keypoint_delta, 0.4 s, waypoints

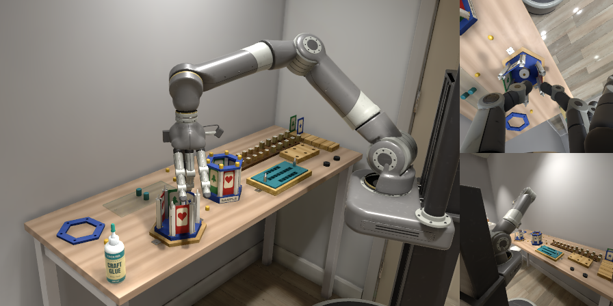R -91 611 1176, 3 99 -10, 23 -10 -97, 13, tips 0 -20 176, 30 124 157, 0 17 178, -30 116 165. Base. Camera 788, 2 40 91, 100 -4 0

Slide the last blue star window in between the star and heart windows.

R554473606508499501485502509t500500500i500499500m500500500r500508494 B500500500
